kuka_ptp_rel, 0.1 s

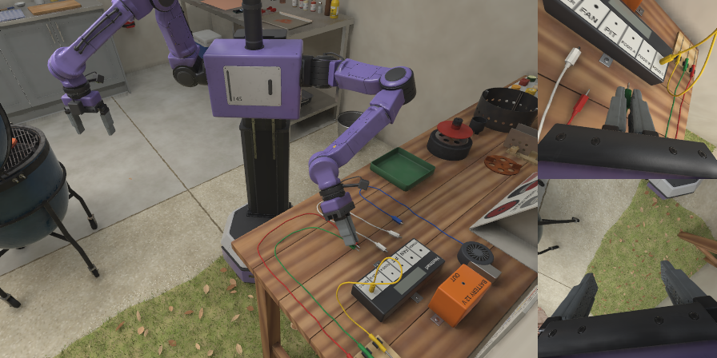R joints 166 -2 -39 108 32 -73 -23, 391 -465 1097, 0 0 -100, 0 100 0, 94. L joints 107 50 54 103 -111 -80 -22, 619 333 924, 59 41 -70, 79 -49 38, 11. Torso joints 746. Base. Camera 1211 201 1644, -75 -11 -65, -12 99 -3

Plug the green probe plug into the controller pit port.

L: PTP_REL {A1 -0.26, A2 2.20, A3 1.24, A4 -0.48, A5 0.63, A6 3.03, A7 2.56}
L: GRIP(0.0)
